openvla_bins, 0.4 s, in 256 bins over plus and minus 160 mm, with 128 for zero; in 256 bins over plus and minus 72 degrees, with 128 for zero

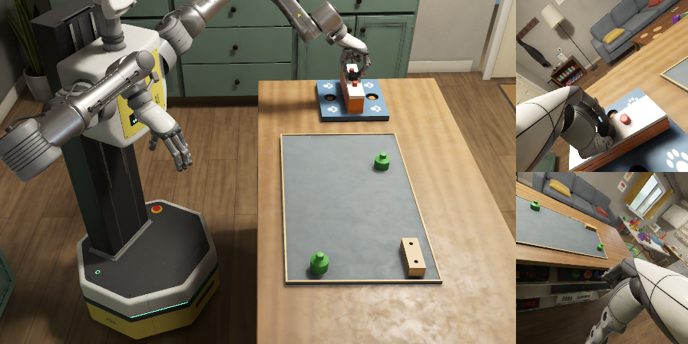R -231 -48 1417, 2 77 63, 78 39 -49, 104, tips 9 -10 133, 25 112 135, 7 113 135, -11 113 131. L 332 -344 1880, 1 76 64, -100 3 -3, 27, tips 15 -29 133, 25 -72 135, 6 -72 135, -11 -46 61. Base. Camera 1052, -2 -77 -63

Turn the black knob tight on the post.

128 128 128 128 128 128 255 128 128 128 128 128 128 128 128 128 128 128 128 128 128 129 129 176 167 30 127 128 128 128 128 128 128 128 128 128 126 127 128 128 128
